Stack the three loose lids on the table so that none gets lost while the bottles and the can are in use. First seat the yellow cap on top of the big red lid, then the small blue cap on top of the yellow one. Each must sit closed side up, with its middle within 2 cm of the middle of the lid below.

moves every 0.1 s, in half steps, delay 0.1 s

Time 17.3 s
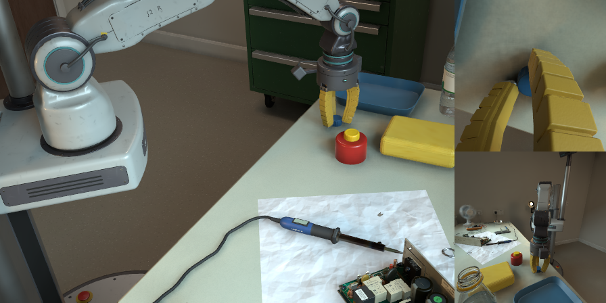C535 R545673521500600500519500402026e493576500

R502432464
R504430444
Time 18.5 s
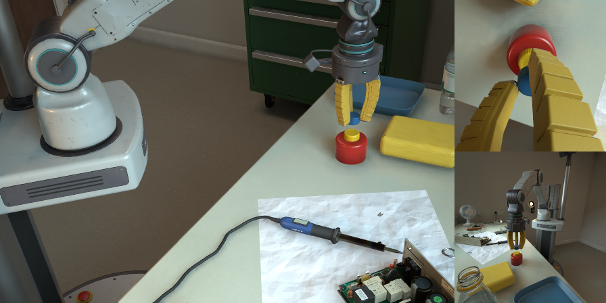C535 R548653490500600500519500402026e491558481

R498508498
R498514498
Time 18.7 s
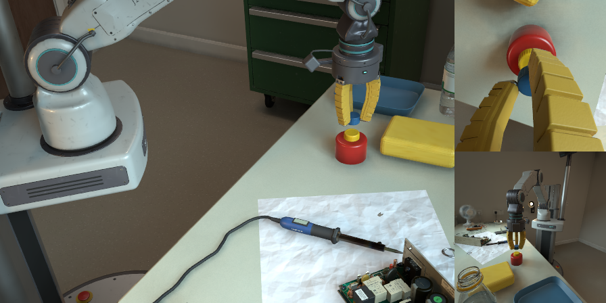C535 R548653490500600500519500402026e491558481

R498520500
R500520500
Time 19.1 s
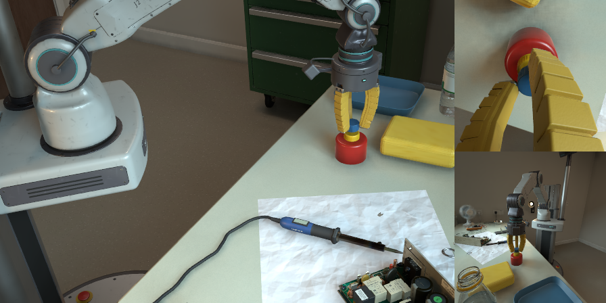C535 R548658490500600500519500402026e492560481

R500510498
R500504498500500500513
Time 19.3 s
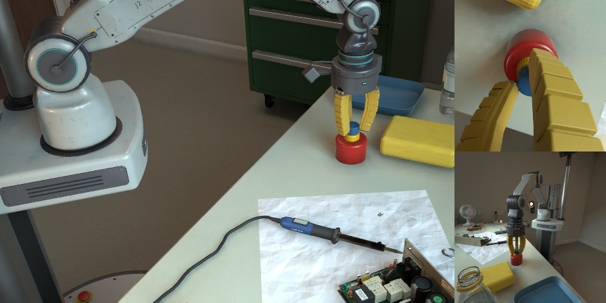C535 R548659490500600500519500402026e493561481

hold
R498500500
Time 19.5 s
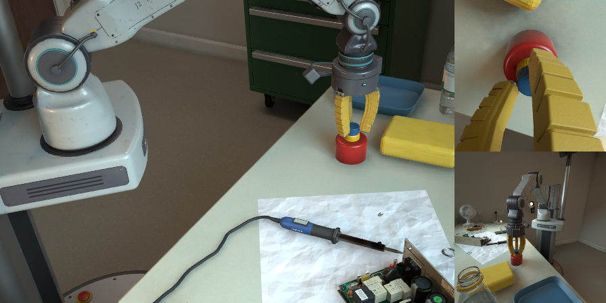C535 R548659489500600500519500402026e493562481

hold
hold
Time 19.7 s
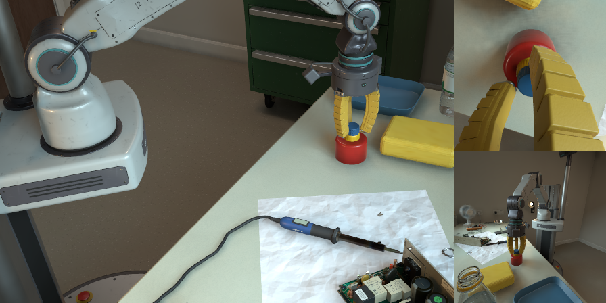C535 R548660490500600500519500402036e493562481

hold
hold
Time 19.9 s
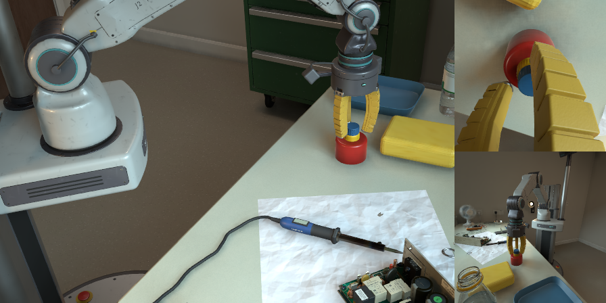C535 R548660490500600500519500402039e493561481

hold
R500484498500500500516
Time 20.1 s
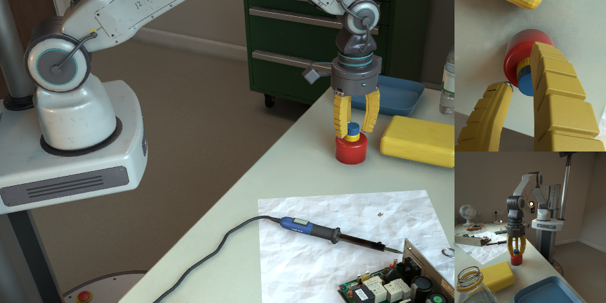C535 R548660490500600500519500402039e493561481

R498462498
R492434497
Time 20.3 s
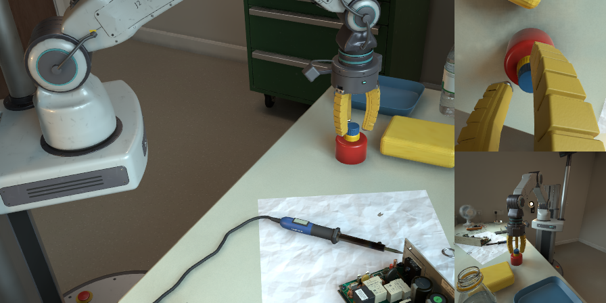C535 R548657490500600500519500402039e493561481

R484414496
R472418495
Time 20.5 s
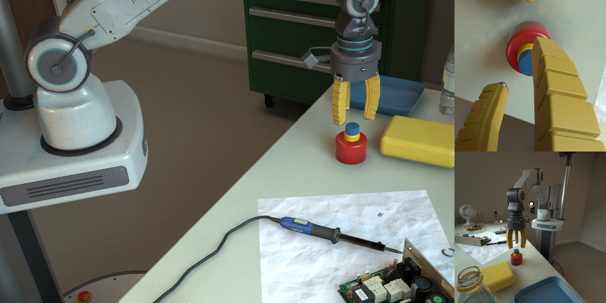C535 R547649489500600500519500402052e490556481

R462436494
R466458494
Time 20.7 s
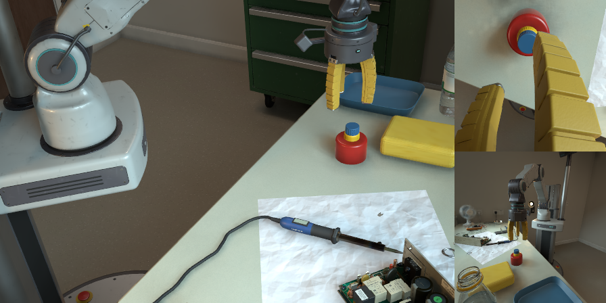C535 R543640489500600500519500402056e486549480

R478478496
R490492497
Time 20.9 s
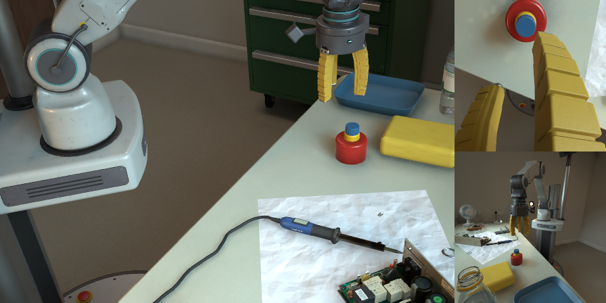C535 R540636488500600500519500402056e482544479

hold
hold
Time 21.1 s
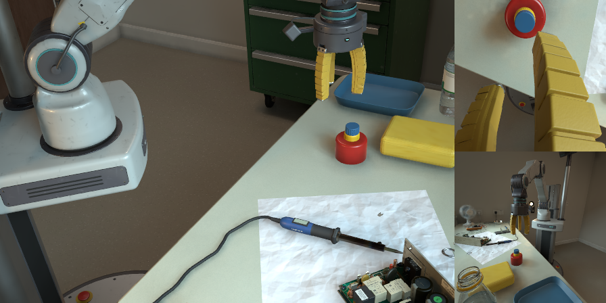C535 R539636488500600500519500402056e481543479

hold
hold
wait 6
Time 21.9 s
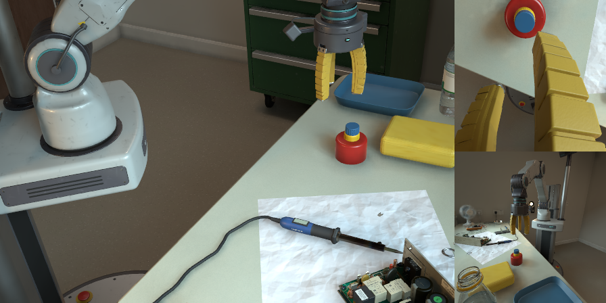C535 R539636488500600500519500402056e481543479

hold
hold
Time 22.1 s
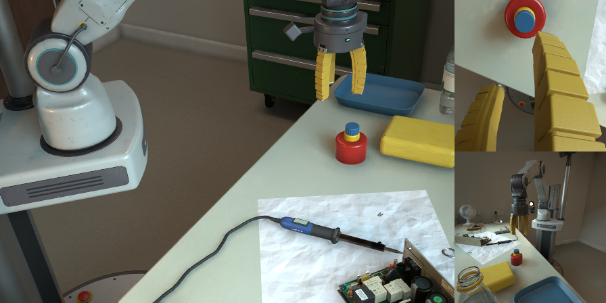C535 R539636488500600500519500402056e481543479

hold
hold
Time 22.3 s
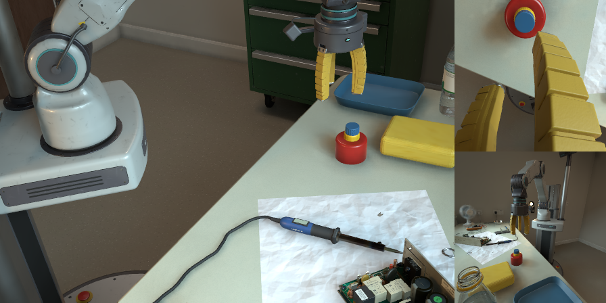C535 R539636488500600500519500402056e481543479

hold
hold
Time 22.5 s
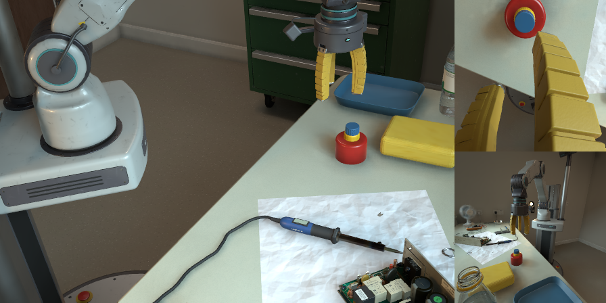C535 R539636488500600500519500402056e481543479

done
